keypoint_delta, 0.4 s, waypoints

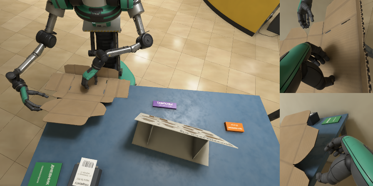R -541 807 419, 84 54 -5, 2 -11 -99, 60, tips 15 9 124, 21 84 125, 4 84 125, -12 85 122, -28 87 109. L -290 831 570, 5 96 -27, 90 7 42, 40, tips 15 -20 124, 21 -75 126, 4 -74 125, -13 -75 122, -28 -77 109. Base. Camera 1631, 4 85 52, 100 -4 0

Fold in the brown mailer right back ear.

R500503497500498497500500506t500499500i500500500r500500500l500499500 L501513502505501505495501499t513506501i500501499m500500500r500500500l500500500 B500500500
